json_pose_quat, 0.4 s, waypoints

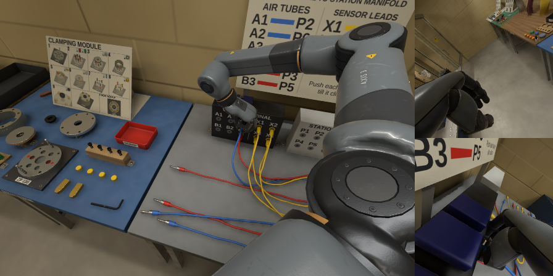R 457 -437 110, 7 -8 -99, -80 -60 -1, 7, tips 16 34 123, 25 58 124, 6 56 125, -13 42 57. L 246 524 509, 0 1 -100, -68 -73 -1, 22, tips 16 -28 124, 25 -66 124, 6 -66 124, -13 -40 66. Base. Head -35 48. Camera 114 -44 611, 55 -38 -74, -57 -82 0
{"right": {"position": [0.457, -0.437, 0.110], "rotation": [0.021, 0.892, -0.448, 0.050], "gripper": 0.007, "thumb": [0.016, 0.034, 0.123], "index": [0.025, 0.058, 0.124], "middle": [0.006, 0.056, 0.125], "ring": [-0.013, 0.042, 0.057]}, "left": {"position": [0.246, 0.524, 0.509], "rotation": [0.006, -0.930, 0.368, 0.000], "gripper": 0.022, "thumb": [0.016, -0.028, 0.124], "index": [0.025, -0.066, 0.124], "middle": [0.006, -0.066, 0.124], "ring": [-0.013, -0.040, 0.066]}, "base": [0.000, 0.000, 0.000], "head": [-0.610, 0.839]}

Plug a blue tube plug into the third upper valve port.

{"right": {"position": [0.455, -0.435, 0.110], "rotation": [0.021, 0.892, -0.448, 0.051], "gripper": 0.000, "thumb": [0.019, 0.054, 0.116], "index": [0.024, 0.049, 0.121], "middle": [0.006, 0.047, 0.120], "ring": [-0.013, 0.043, 0.057]}, "left": {"position": [0.246, 0.524, 0.510], "rotation": [0.007, -0.930, 0.368, 0.000], "middle": [0.006, -0.066, 0.125]}}
